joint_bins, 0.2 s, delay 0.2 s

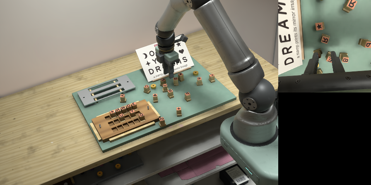R joints 61 30 -21 111 15 42 -99, 142 -466 90, 0 0 -100, -14 99 0, 30. Torso joints 513. Base. Camera 726 836 1107, -25 -75 -61, -91 40 -12

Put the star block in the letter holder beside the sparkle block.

138 131 129 126 129 128 118 69 128 128 128 128
